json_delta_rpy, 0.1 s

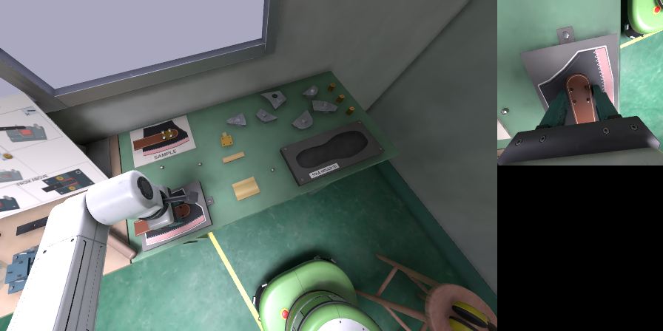R 639 351 38, 0 0 -100, -100 0 0, 49. Base. Head -22 67. Camera 496 173 552, 36 -15 -92, -38 -93 0

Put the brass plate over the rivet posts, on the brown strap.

{"arm": {"position": {"x": 0.5, "y": -1.3, "z": 8.0}, "rotation": {"roll": 0.0, "pitch": 0.0, "yaw": -0.5}, "grip": 0.55}}
